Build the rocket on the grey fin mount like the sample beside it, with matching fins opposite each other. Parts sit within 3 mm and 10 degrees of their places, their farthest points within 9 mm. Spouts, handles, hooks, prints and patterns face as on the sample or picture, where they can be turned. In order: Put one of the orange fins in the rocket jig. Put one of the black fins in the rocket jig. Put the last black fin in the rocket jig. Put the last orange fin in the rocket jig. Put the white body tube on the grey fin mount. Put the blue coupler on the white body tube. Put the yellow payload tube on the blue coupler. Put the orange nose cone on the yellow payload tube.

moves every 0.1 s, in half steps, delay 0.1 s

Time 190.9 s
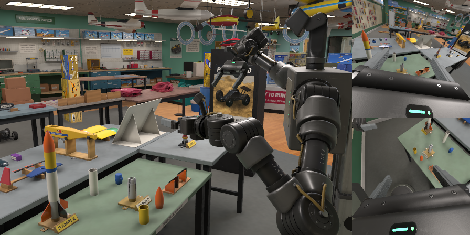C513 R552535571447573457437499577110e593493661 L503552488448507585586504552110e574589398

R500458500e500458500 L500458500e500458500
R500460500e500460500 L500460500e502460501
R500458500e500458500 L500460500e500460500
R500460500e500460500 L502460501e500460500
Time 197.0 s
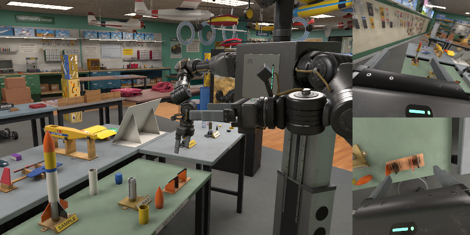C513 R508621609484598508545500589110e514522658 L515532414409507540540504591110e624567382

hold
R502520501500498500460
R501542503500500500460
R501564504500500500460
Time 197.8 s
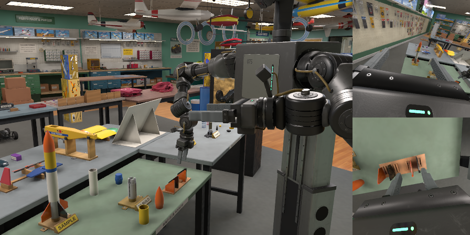C513 R508638610484598508545500589044e512529656 L514532414409507540540504591110e624567382

R501512498
hold
R500502500
hold
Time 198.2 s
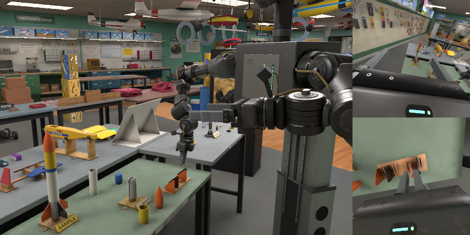C513 R508641610484598508545500589014e512531655 L514532414409507540540504591110e624567382

hold
hold
R499516497
R497534497500502500500
R497546497
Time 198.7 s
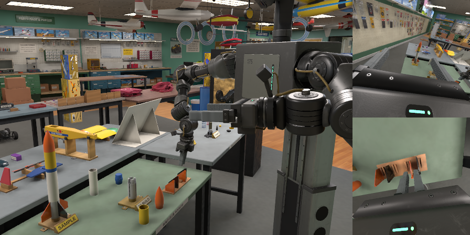C513 R508642610484598508545500589014e511532654 L514532414409507540540504591110e624567382

R499550497500502500500
R500544500
R500534500
R500518500
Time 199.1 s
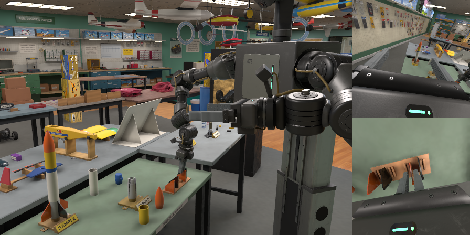C513 R507652609485598508546500589014e509538651 L514532414409507540540504591110e624567382

hold
hold
R500500500500500500486
hold
hold
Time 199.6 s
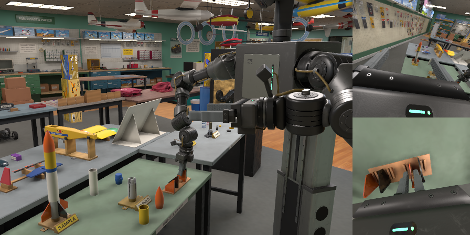C513 R507655609485598508546500589014e509540650 L514532414409507540540504591110e624567382

hold
hold
hold
R500478500
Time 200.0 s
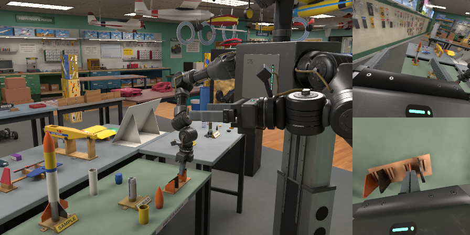C513 R507655609485598508546500589001e509540650 L514532414409507540540504591110e624567382

R498454499
R491430495500506500500
R485420489500516500500e489458502
R471428480500526500500e468464481
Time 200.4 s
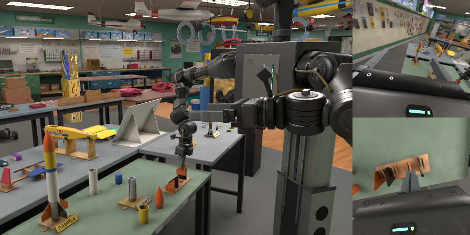C513 R506643609485598508549500587001e510535653 L514532414409507540540504591110e624567382

R458446473500534500500
R451460469501538498500
R451470469501540498500
R451476469502540501500
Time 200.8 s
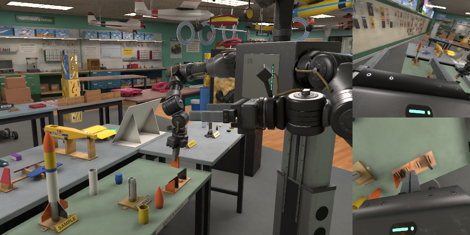C513 R498632603488599511569500572001e503529647 L514532414409507540540504591110e624567382

R455480470502540501500
R454482468500540500500
R454484468500538500500
R454484468500538500500
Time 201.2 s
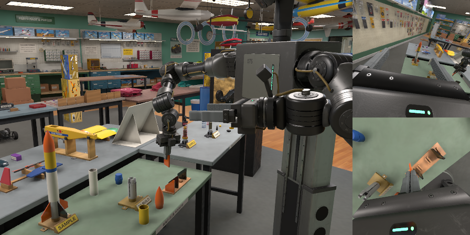C513 R488628596491599515587500549001e494527638 L514532414409507540540504591110e624567382

R454484468500540500500e469486456
R455486470500538500500
R453484469500538500500
R456484468500538500500e476486460
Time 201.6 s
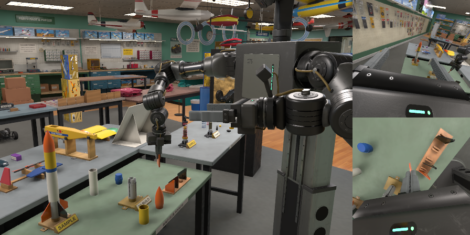C513 R478625589496599517598500522001e488524629 L514532414409507540540504591110e624567382

R455484466500540500500e473476455
R456484468500538500500e476478454
R456484468500538500500
R454486468500538500500
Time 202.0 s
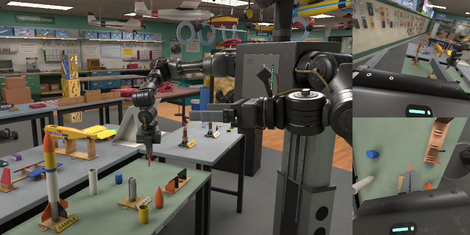C513 R468621582501599517600500493001e482520620 L514532414409507540540504591110e624567382

R456490468500538500500
R457494471500536500500e482496454
R461500472500534500500e483492452
R471510480499524502500e489496465
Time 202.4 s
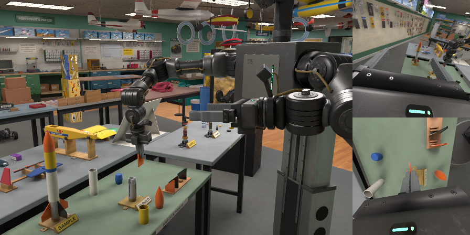C513 R459620575506599516594500465001e479520611 L514532414409507540540504591110e624567382

R483518488499514502500e493512477
R494518498e498512489
R499510502e497510495
R499506502e500504500
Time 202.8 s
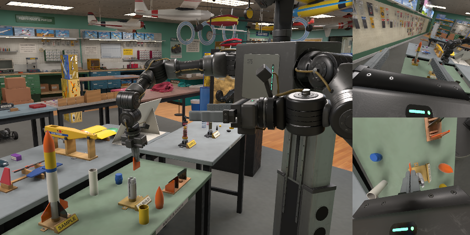C513 R455623573508599515590500456001e477521605 L514532414409507540540504591110e624567382

hold
R501500498
hold
hold
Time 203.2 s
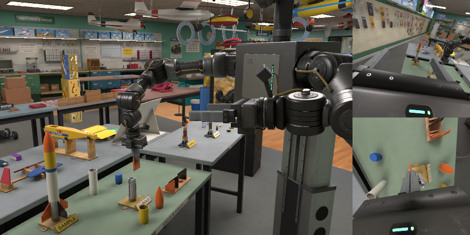C513 R455623573507599515590500456001e477521605 L514532414409507540540504591110e624567382

hold
R501502484500502500500
R504504463
R504504457503502499500
R503504461
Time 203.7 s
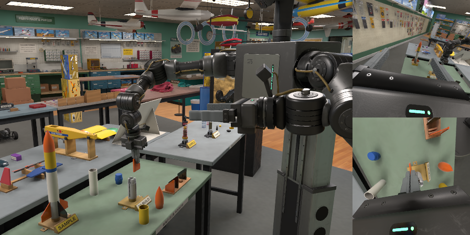C513 R456624570507599515590500456001e477522602 L514532414409507540540504591110e624567382

R501514477500502500500
R502526494
R501532503
R500530500
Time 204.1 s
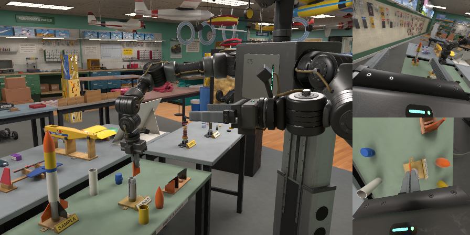C513 R456627564508598516589500454001e476525596 L514532414409507540540504591110e624567382

R503522499
R501516498
R498518499
R496526501
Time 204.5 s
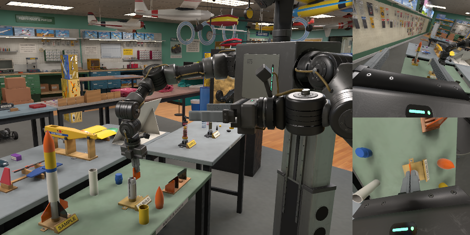C513 R456632564508598516589500454001e476528595 L514532414409507540540504591110e624567382

R490530503
R485532506
R485532506
hold
